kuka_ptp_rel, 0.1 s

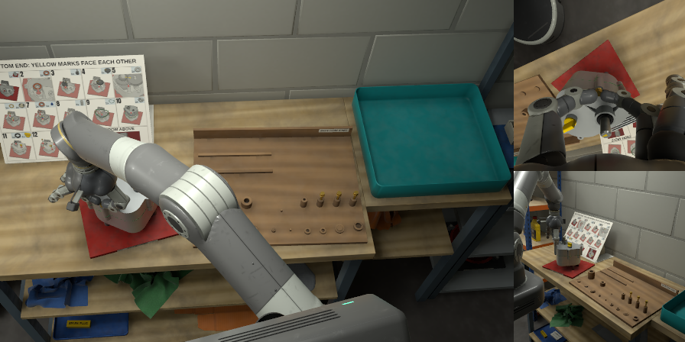R joints -38 51 -2 69 -18 71 -43, 612 405 169, 0 0 -100, 53 85 0, 4, tips 0 -15 157, 30 115 165, 0 12 160, -30 116 164. Torso joints 865. Base. Camera -160 240 1441, 52 -15 -84, -21 -98 4

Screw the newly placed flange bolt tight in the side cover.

PTP_REL {A1 -0.07, A2 0.07, A3 -0.14, A4 -0.11, A5 0.10, A6 0.07, A7 0.88}
GRIP(0.0)
SET_index({index_x 0.0, index_y -2.3, index_z 0.6})
SET_middle({middle_x 0.0, middle_y -1.0, middle_z 0.0})
